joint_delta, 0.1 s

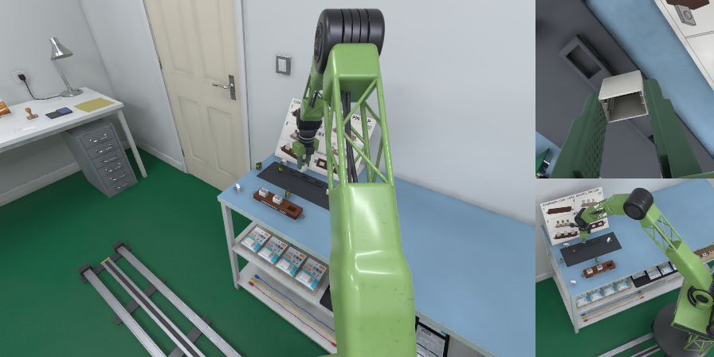R joints 9 46 95 0 39 -28, 905 -128 850, 0 0 -100, 34 -94 0, 32. Torso joints 593. Head -9 39. Camera 25 181 1525, 77 -12 -63, -16 -99 0

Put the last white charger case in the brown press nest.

R490465564500474646493
